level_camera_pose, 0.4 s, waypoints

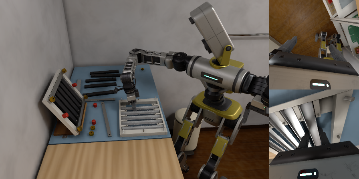R -1 795 1059, 20 98 2, -8 0 100, 35. L 501 596 664, 0 100 0, -71 0 71, 110. Base. Camera 818, 0 53 85, 100 0 0
R500699515520598502492500600035 L625649416500600500429500571110 B500500500

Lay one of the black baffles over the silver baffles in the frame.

R492684520518598501490500600040
